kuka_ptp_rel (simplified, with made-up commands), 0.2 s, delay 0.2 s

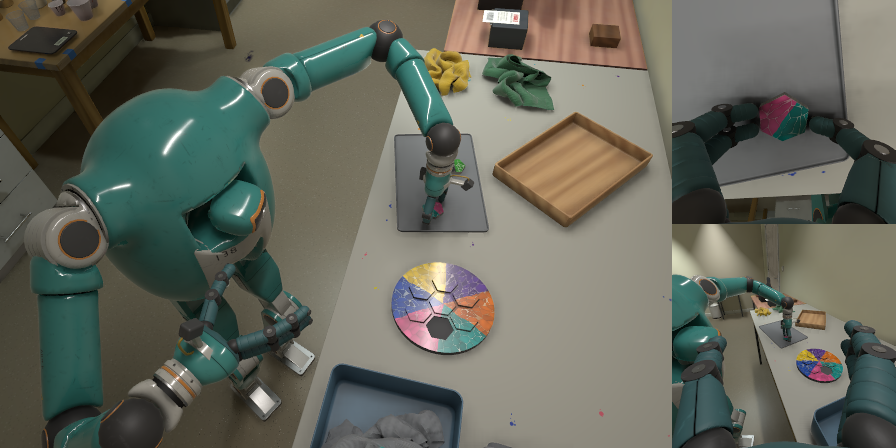R joints 39 43 8 115 124 -75 51, 377 -124 343, -5 100 -7, 100 5 4, 126, tips 0 -75 146, 12 74 147, -12 74 147. L joints 39 89 -44 112 -96 75 -42, 372 417 11, 0 0 -100, 25 -97 0, 51, tips 0 35 131, 12 -34 133, -12 -34 133. Torso joints 476. Base. Camera 705 -303 937, -43 45 -78, 78 62 -6

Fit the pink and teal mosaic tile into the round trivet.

L: GRIP(39.8)
L: SET_index({index_x 0.0, index_y 2.3, index_z -0.4})
L: SET_middle({middle_x 0.0, middle_y 2.3, middle_z -0.4})
